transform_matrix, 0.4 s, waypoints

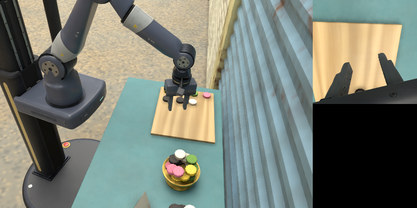R 527 82 122, 0 0 -100, -85 -53 0, 48. Base. Camera 699 -669 792, -25 71 -65, 93 37 5
matrix: 0.530 -0.848 -0.002 0.527 -0.848 -0.530 -0.002 0.082 0.001 0.003 -1.000 0.122; gripper: 0.048
base: 0.000 0.000 0.000

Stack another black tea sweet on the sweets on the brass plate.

matrix: 0.393 -0.919 -0.004 0.457 -0.919 -0.393 -0.002 0.198 0.000 0.005 -1.000 0.061
